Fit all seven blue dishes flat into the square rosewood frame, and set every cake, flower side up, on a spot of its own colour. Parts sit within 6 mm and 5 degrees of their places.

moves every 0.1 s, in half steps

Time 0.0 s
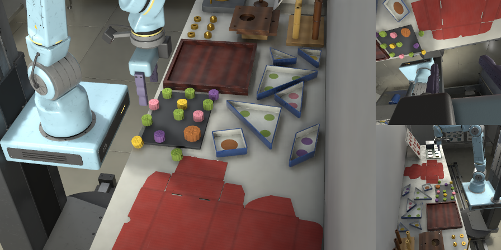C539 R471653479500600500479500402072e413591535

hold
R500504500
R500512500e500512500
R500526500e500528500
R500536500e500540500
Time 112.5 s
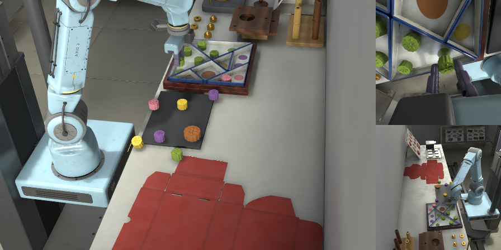C539 R481718603500600500467500405028e423633557

hold
hold
R500510500
R502524499
R502530499
R500528500498500501500
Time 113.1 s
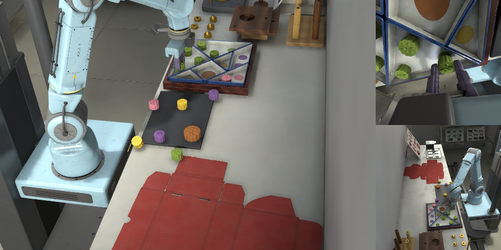C539 R481722603500600500467500405028e425634557

R500518500
R500508500500500500505
hold
hold
hold
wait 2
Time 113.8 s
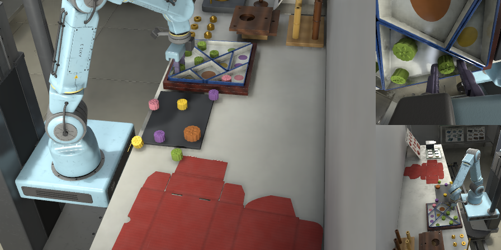C539 R481725603499600500467500406033e426634558

R501486502
R501470502500500500505
R496454493500502500500
R489448478500506500500
R475460449500510500500
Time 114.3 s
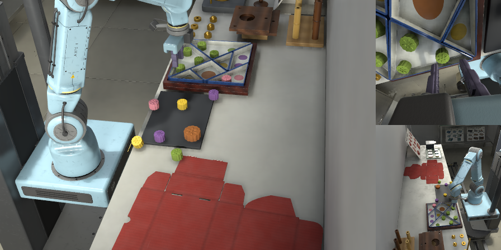C539 R480716601500600500465500406038e420632556

R461484420500516500500
R449496403500520500500
R445500398500520500500
R447500397500520500500
R451502402500518500500
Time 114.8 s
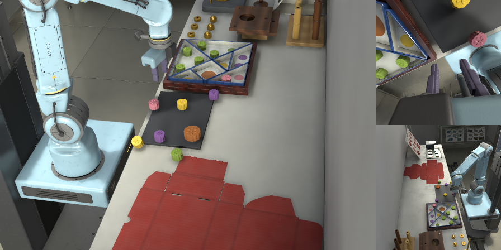C539 R467714575500600501450501414038e396629553

R459512421499516503500
R471524444499510503500
R486526471498506501500
R494520489
R500514500
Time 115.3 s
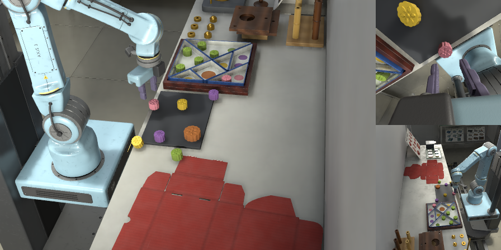C539 R460719562500600500442500419038e389630553

hold
R500502500
hold
hold
hold
R507508496
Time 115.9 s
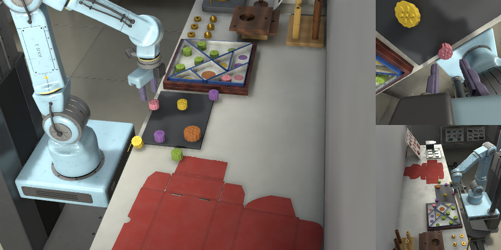C539 R461720562500600500442500419038e390630553

R512516492
R513526494
R509532495
R502526493
R496514493
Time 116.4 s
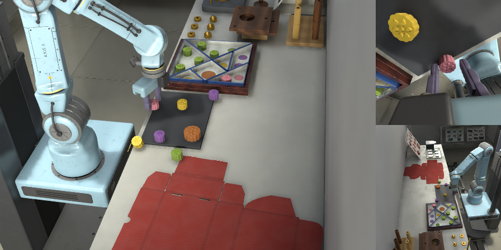C539 R463727560500600500442500418038e396629552

hold
R499500498
R499500498500502500489
hold
R500500500
